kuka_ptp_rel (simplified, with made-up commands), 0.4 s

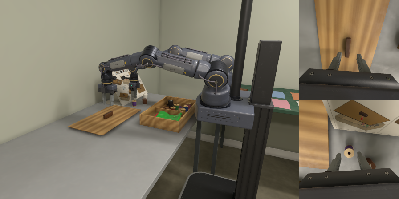R joints -14 82 -7 33 -13 69 7, 666 -46 68, 0 0 -100, 19 -98 0, 46. L joints 8 73 15 33 -36 75 -85, 686 248 108, 0 0 -100, -100 1 0, 44. Torso joints 580. Base. Camera -59 1230 510, 40 -86 -30, -91 -42 1

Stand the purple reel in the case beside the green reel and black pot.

R: PTP_REL {A1 0.59, A2 1.72, A3 -0.02, A4 -0.84, A5 -0.06, A6 -0.95, A7 -0.39}
